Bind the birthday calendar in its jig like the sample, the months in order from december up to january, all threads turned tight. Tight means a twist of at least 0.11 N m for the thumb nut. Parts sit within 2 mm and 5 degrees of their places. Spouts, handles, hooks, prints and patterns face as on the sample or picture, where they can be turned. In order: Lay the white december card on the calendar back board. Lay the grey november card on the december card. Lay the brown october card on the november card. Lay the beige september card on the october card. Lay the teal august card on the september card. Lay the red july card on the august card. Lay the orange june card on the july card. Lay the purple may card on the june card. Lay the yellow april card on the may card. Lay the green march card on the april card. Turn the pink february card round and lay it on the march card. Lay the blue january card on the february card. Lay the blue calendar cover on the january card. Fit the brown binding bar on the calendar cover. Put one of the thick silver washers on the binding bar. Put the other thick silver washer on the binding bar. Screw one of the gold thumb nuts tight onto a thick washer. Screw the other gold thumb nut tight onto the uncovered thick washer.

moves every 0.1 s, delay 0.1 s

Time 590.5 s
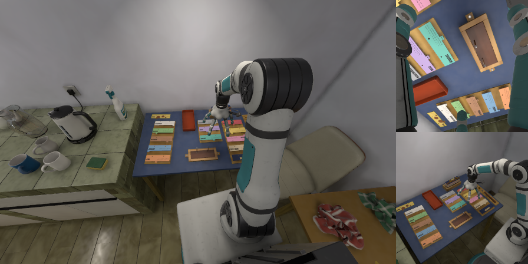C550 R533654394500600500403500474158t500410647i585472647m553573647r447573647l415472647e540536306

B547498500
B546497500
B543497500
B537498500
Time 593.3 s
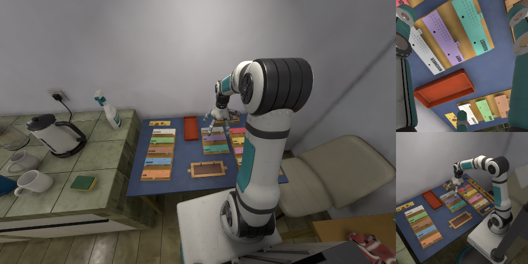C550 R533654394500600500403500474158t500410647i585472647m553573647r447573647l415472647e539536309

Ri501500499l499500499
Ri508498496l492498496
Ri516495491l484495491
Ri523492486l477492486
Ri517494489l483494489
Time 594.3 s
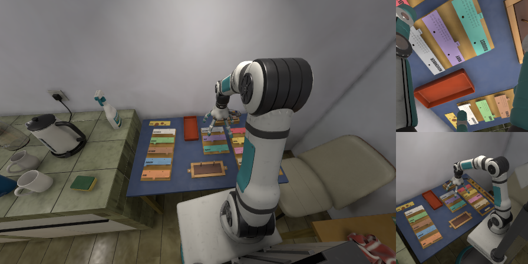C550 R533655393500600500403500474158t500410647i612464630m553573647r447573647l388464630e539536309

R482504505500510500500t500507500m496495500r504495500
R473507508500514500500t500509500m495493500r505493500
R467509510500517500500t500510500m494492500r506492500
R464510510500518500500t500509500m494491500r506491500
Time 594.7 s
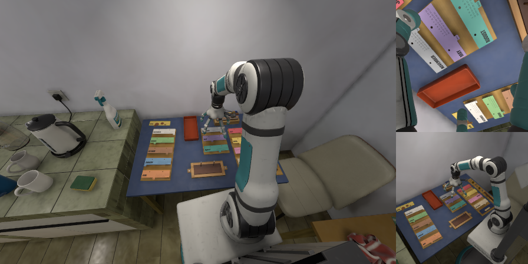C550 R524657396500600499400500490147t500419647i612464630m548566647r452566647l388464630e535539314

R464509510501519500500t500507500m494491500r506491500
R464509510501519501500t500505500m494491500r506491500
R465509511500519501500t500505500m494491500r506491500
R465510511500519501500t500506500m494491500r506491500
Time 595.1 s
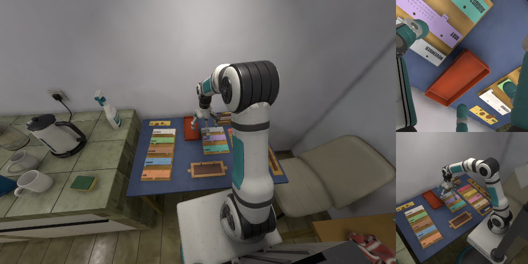C550 R510661400501600500401501515126t500427647i612464630m541557647r459556647l388464630e530542318

R464510511501519500500t500507500m493491500r507491500
R464509510501518500500t500508500m493491500r507491500
R465509510500518501500t500508500m493491500r507491500
R465510510500519501500t500508500m493491500r507491500
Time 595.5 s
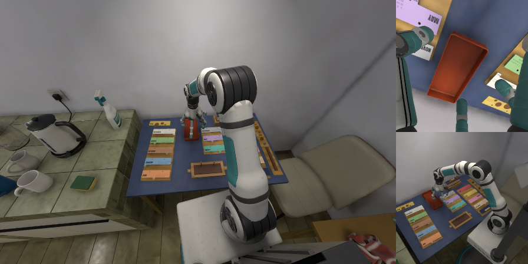C550 R492666406501600500411501546099t500437647i612464630m532544647r468544647l388464630e521550326

R465510511500519501500t500508500m493491500r507491500
R464509511501519500500t500509500m496494500r504494500
R465509511501519500500t500510500m497495500r503495500
R465509510500519501500t500510500m497496500r503496500
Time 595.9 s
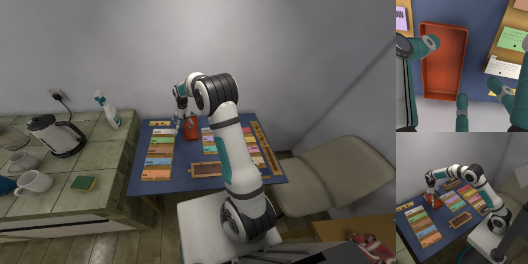C550 R475671410501600500428501569076t500448647i612464630m525535647r475535647l388464630e512559331

R465510510500519501500t500510500
R465510511501518501500t500506500
R465510510501518500500t500502499m499499499r501499499
R465511510500519500500t500502500
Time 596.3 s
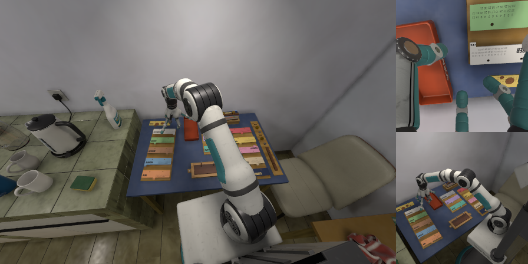C550 R460676415500600500450500587064t500459647i612464630m523532647r477532647l388464630e504570336

R466513510500519501500t500502500
R468517510501519501500m501501500r499501500
R471520509501518501500
R477525507501517501500
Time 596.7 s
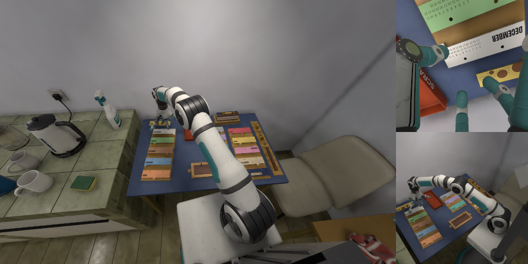C550 R445683420501600500477500597062t500460647i612464630m523532646r477531646l388464630e496586340

R484526505500516500500
R492521502500511500500
R497513500501505501500
R500505499
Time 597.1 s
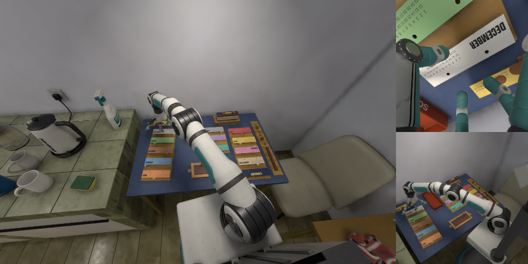C551 R438692421501600499496501600063t500461647i612464630m523532646r477532646l388464630e493597342

hold
R501498499500500500500
hold
R502499499
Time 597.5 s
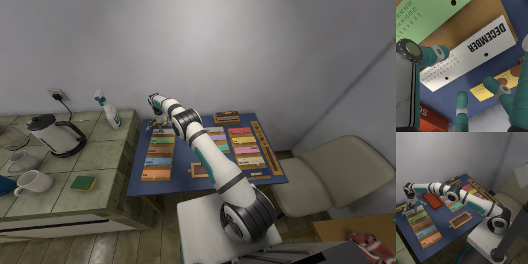C550 R438694421500600500498500600063t500461647i612464630m523532646r477532646l388464630e493598342

R502499499
hold
hold
R502498499
hold
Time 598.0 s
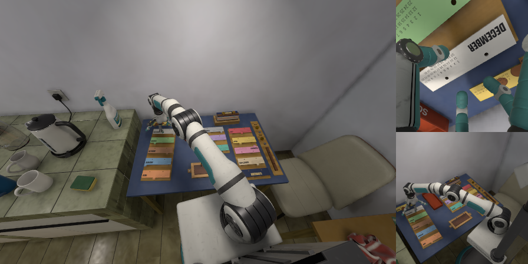C550 R438694421500600500498500600063t500461647i612464630m523532646r477532646l388464630e493598342

R502497499
hold
hold
hold
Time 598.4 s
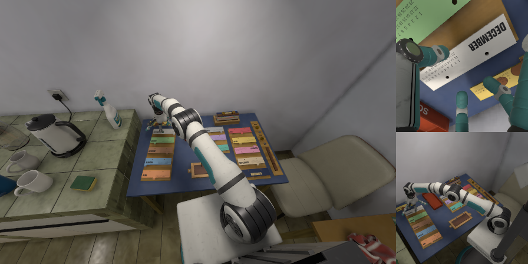C550 R438693421500600500498500600063t500461647i612464630m523532646r477532646l388464630e493597342

R501507499
R501514499
R502518499
R502517499
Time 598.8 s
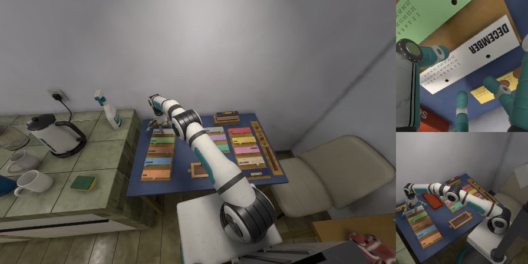C550 R438697422500600500498500600063t500461647i612464630m523532646r477532646l388464630e493600342

R501512499
R501506499
R501502499
hold
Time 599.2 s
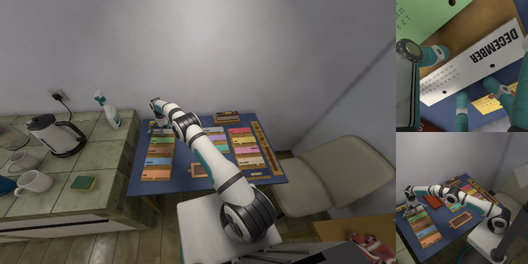C551 R438702421500600500498500600063t500461647i612464630m523532646r477532646l388464630e493604343

hold
hold
Rt500504500m498498501r502498501
Rt500505500m498497501r502497501
Rt500506500m497496500r503496500
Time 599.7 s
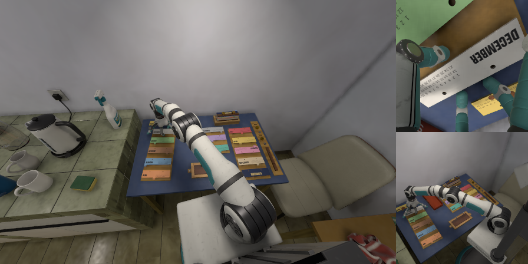C551 R438703421500600500498500600059t500464647i612464630m522531647r478531647l388464630e493604343

Rt500505500m497495500r504495500
Rt500505500m497495500r504495500
Rt500501500m497495500r503495500
Rt500504498m498497498r501497498
Rt500507497i498501502m497497497r502496497l502501502
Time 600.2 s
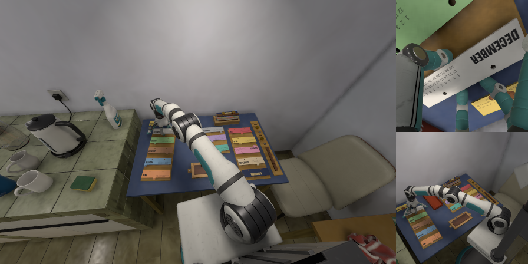C550 R438703422500600500498500600050t500467647i612464630m520527648r481527648l388464630e493604343

Ri495502504m498497498r502497498l505502504
Rt500508498i494502505m498496499r502496499l506502505
Rt500507498i495501504l505502504
Ri494502505m498495499r502495499l506502505
